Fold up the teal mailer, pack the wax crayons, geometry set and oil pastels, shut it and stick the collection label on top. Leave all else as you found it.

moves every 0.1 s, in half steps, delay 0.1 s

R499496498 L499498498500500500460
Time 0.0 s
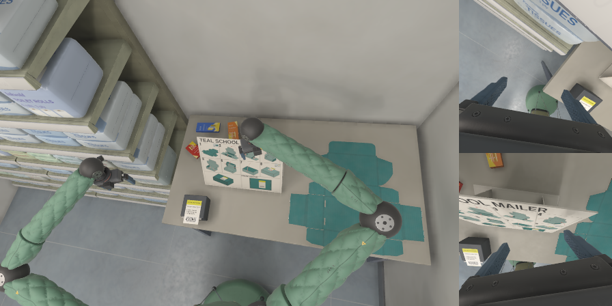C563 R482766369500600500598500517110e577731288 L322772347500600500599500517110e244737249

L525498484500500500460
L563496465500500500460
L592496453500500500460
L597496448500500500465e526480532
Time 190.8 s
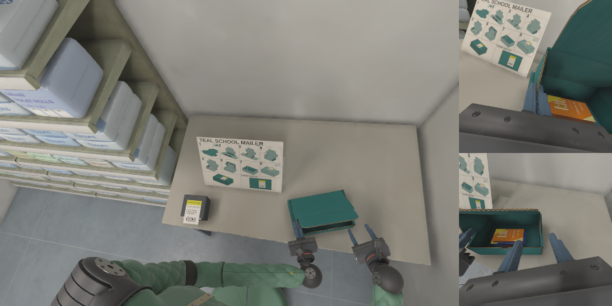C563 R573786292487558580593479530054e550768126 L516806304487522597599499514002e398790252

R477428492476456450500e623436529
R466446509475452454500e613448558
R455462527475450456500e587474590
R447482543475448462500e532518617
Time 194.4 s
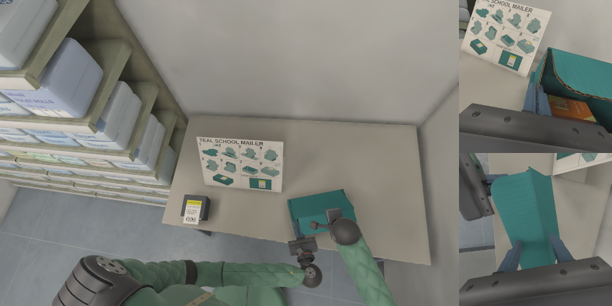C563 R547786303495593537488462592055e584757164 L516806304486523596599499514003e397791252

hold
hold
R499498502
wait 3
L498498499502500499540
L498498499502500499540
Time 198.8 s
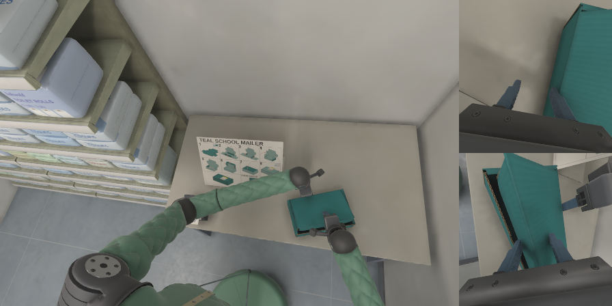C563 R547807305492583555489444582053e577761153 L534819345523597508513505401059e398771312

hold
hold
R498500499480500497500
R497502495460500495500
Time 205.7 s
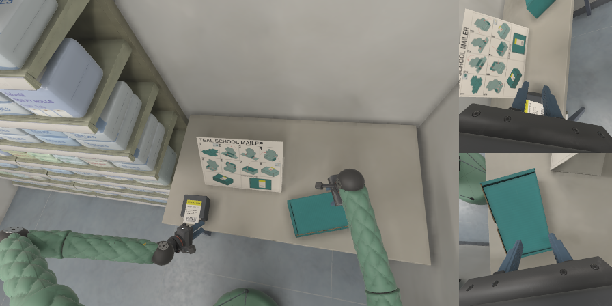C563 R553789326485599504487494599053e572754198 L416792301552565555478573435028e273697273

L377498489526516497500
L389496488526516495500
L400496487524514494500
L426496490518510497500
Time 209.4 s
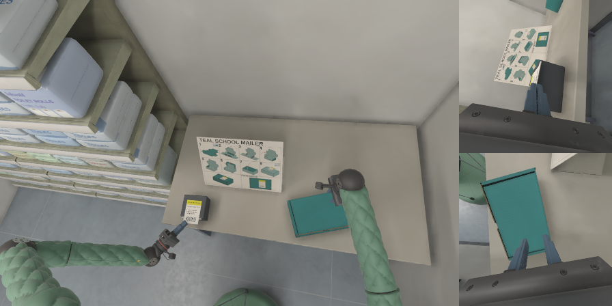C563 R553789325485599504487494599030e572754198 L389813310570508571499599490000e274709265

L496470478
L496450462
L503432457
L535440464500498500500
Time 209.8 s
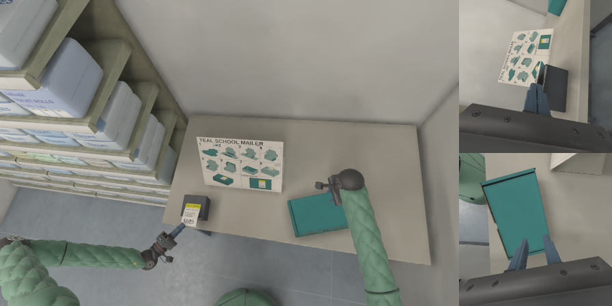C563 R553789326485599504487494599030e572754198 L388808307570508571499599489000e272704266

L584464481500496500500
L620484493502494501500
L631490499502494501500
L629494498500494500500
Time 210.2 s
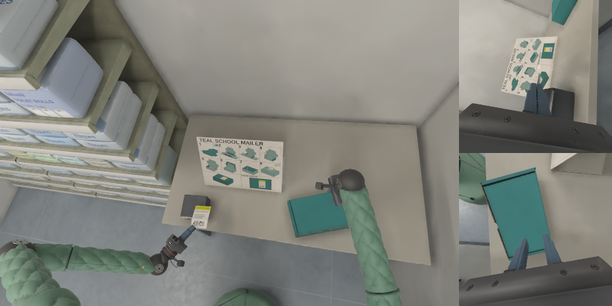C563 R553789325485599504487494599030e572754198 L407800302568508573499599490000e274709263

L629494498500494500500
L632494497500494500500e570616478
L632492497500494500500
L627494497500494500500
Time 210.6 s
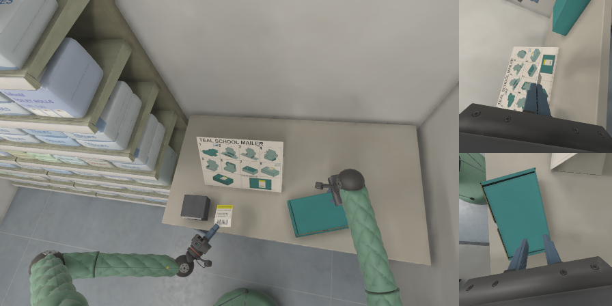C563 R553789325485599504487494599030e572754198 L434799302564508576499599490000e286734256

L629494498500494500500
L629494498500494500500e605598487
L629494498500494500500e612592493
L632494497500494500500
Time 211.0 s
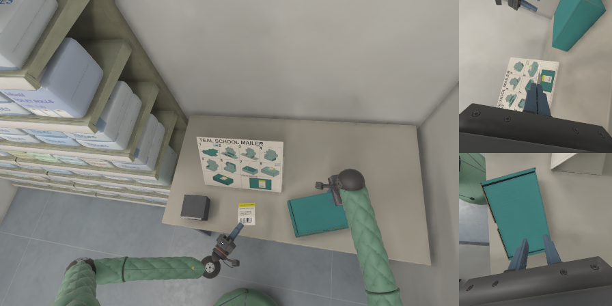C563 R553789325485599504487494599030e572754199 L462798303560508579500599490000e305756252

L627494497500494500500
R501496498 L629492498500494500500
L625494497499494502500e630560496
L630494496498494499500e637554500
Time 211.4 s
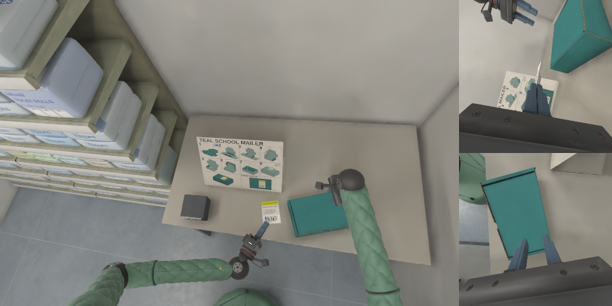C563 R553789326485599504487494599030e572754199 L489797303557508582501600490000e330773248

L632494497498494499500
L627494497500494500500
L629492498500494500500
R472506511 L625494499499494502500e639522499
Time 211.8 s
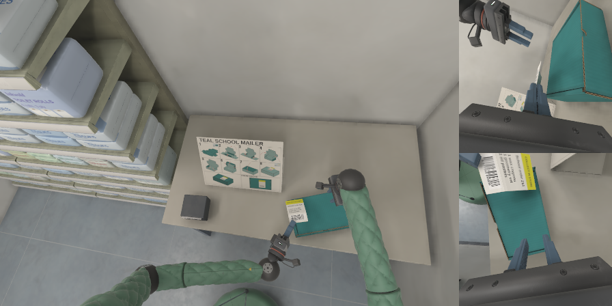C563 R553789326485599504487494599030e572754199 L517797303553508585501599490000e359784246

R426526534500496500500 L625494499500494500500e641512501
R417530539 L598494498
R452514522 L544496500
L504498499
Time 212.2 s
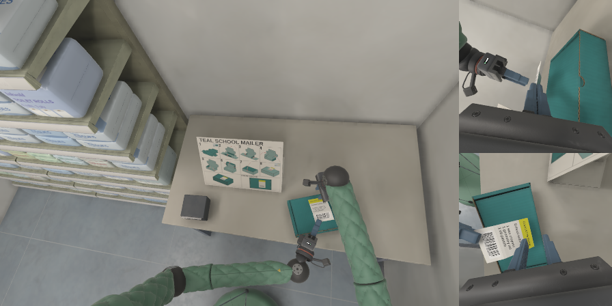C563 R542794331485599503485494599030e566756205 L541796303549508587502600490000e386787245

R497494497
hold
hold
hold
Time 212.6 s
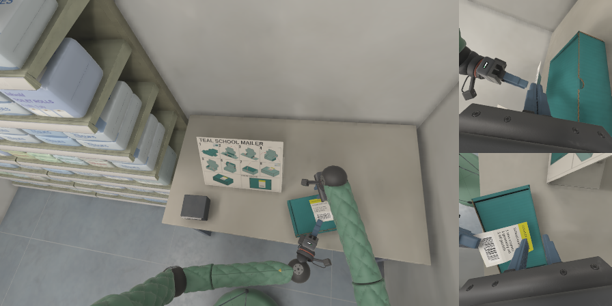C563 R541794331485599504485494599030e566756205 L541796303550508586502599490000e387787244

R497498503 L495498503
L493498502
hold
hold
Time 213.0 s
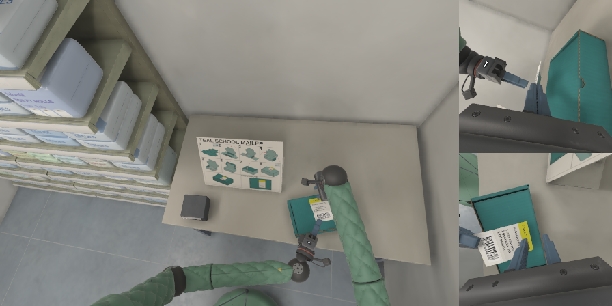C563 R541794332485599504485494599030e565756205 L540796303550508586502599490000e387787245

hold
R498528491 L498530501494500500500
R500562485 L497560503490498499500
R501580482 L498568499488498499500
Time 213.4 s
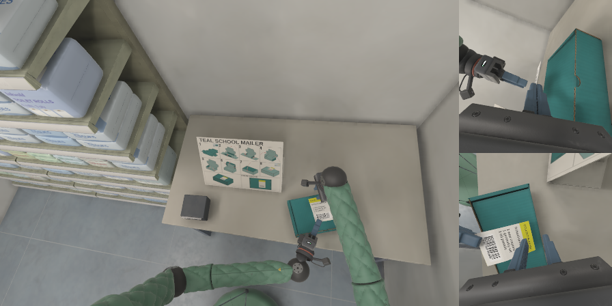C563 R541799331485599504485494599030e565756205 L540801304550511586501599487000e387787244

R500570485 L499554496490500497500
R499556489 L497532495492500498500
R497536495
R496516499
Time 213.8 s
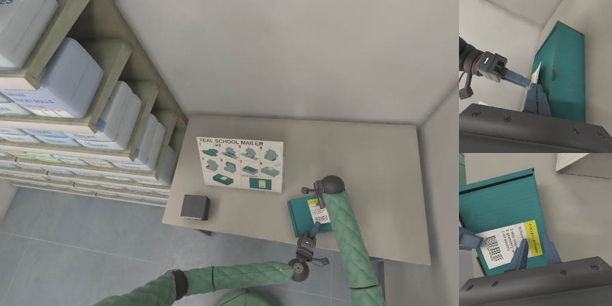C563 R542812328485599504485494599030e563760201 L540811303549515586503598481000e388788242

hold
hold
R498506499
L499496498500500500513
L499490498
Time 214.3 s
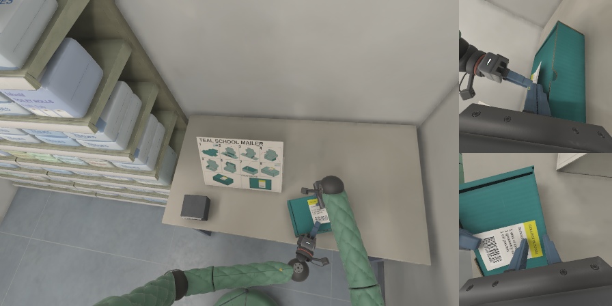C563 R542813328485599504485494599030e563760201 L540811303549515586503598481000e388788242

L498486499
L499486498
L496492493
L483494472e488502499
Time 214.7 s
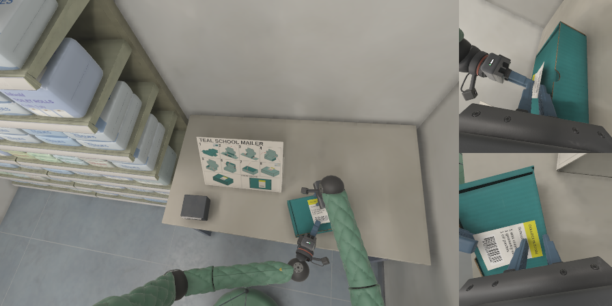C563 R542813328485599503486495599030e563760201 L540809304549515586503598481013e388788242

L470492450
L459480431497502503500
R498504493 L453464423492502508500
R501488473 L455442428479502515500e464502465
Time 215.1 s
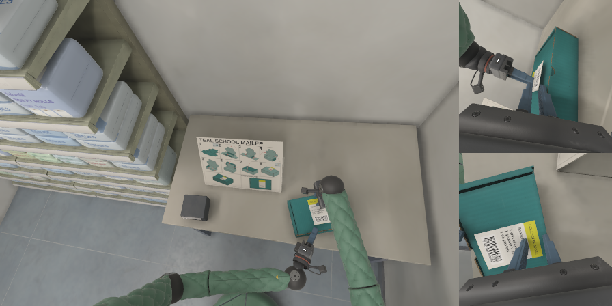C563 R542813329485599503486495599030e563760201 L535807294549517585502598480013e382789238

R504474447498500499500 L464428436471502521500e480502474
R513476416 L468422443468504525500e498502483
R512494402496500499500 L471424448468504525500
R508518432 L480450466479504517500
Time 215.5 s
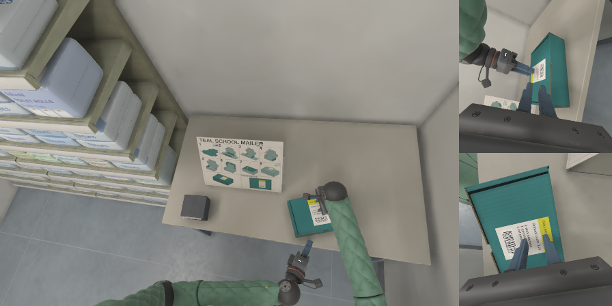C563 R543810319486599503486495599030e567761192 L527794280547539579488592462013e376789231

R500532477
R496526501
R495508503
L498498501
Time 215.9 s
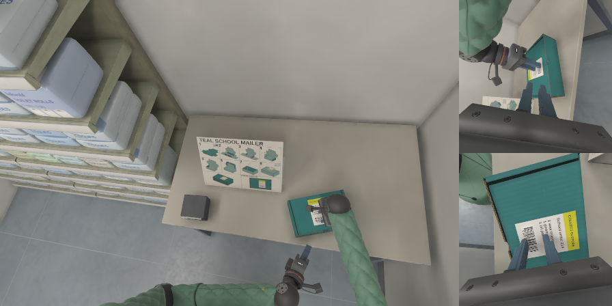C563 R545814310486599501486497599030e569762185 L525788276545550574480587454013e377790229

R499500498
R505464495e505496504
R517420490e518486501
R539400486
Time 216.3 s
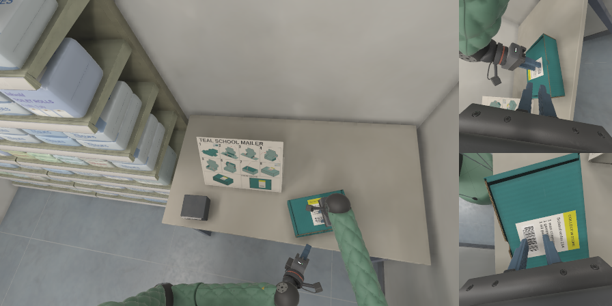C563 R545812310486599501486497599030e569762184 L525788276545550574480587454013e377790229

R562408480 L497496497
R572414478
R570422480
R542452489
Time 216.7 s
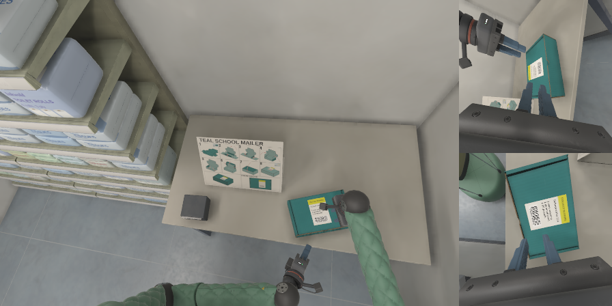C563 R557792306486599501486497599030e578756181 L525788276545549574480587454013e377790229

R516478496
hold
hold
hold
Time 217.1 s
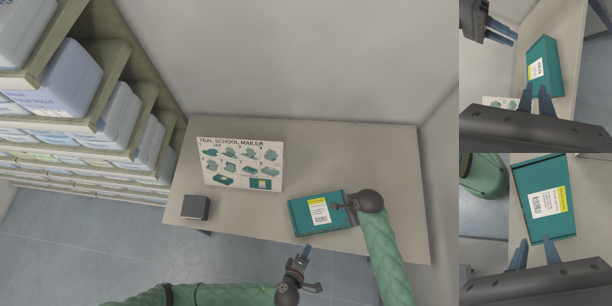C563 R563786305486599501486497599030e582753180 L525788276545549574480587454013e377790229

hold
R499498498 L499496498
R497498497 L499496498
hold
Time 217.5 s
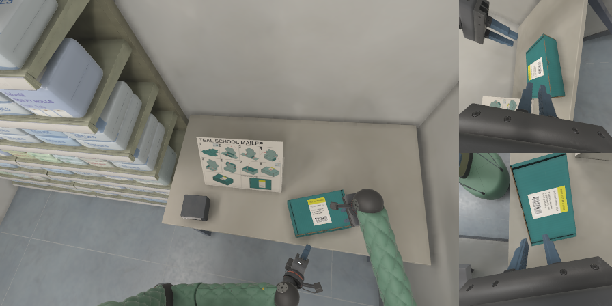C563 R563786305486599501486497599030e582753180 L525788276545549574480587454013e377790229

hold
hold
hold
hold
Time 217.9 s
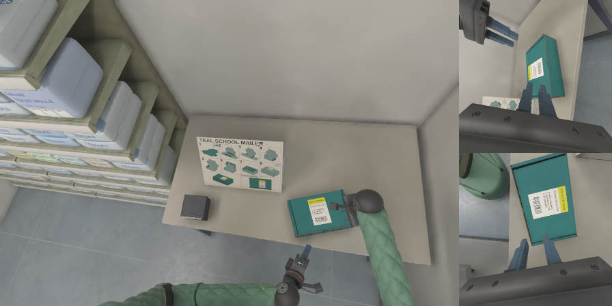C563 R563787305486599501486497599030e582753180 L525788276545549574480587454013e377790229

hold
hold
hold
hold
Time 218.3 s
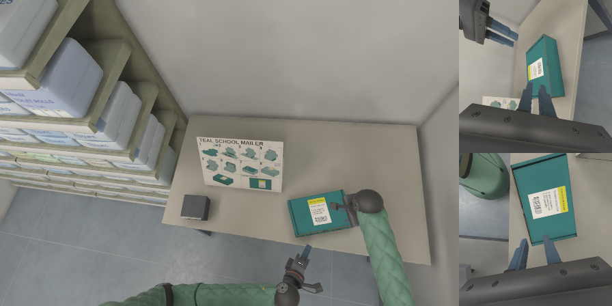C563 R563787305486599501486497599030e582753180 L525788276545549574480587454013e377790229

done
